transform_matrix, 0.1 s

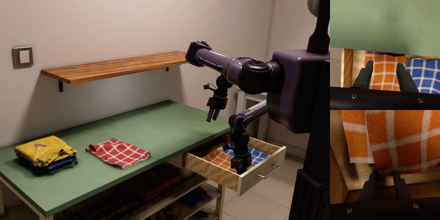R 288 92 676, -10 -13 -99, 54 -84 5, 30. L 544 164 891, 15 18 -97, 54 -84 -7, 43. Base. Camera -951 828 1492, 91 -25 -33, -25 -97 4
right matrix: 0.835 0.541 -0.105 0.288 0.528 -0.840 -0.130 0.092 -0.158 0.053 -0.986 0.676; gripper: 0.030
left matrix: 0.828 0.541 0.146 0.544 0.516 -0.838 0.180 0.164 0.219 -0.073 -0.973 0.891; gripper: 0.043
base: 0.000 0.000 0.000

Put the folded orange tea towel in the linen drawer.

right matrix: 0.835 0.541 -0.105 0.290 0.527 -0.840 -0.130 0.088 -0.158 0.053 -0.986 0.676; gripper: 0.023
left matrix: 0.828 0.541 0.146 0.544 0.516 -0.838 0.179 0.164 0.219 -0.073 -0.973 0.891
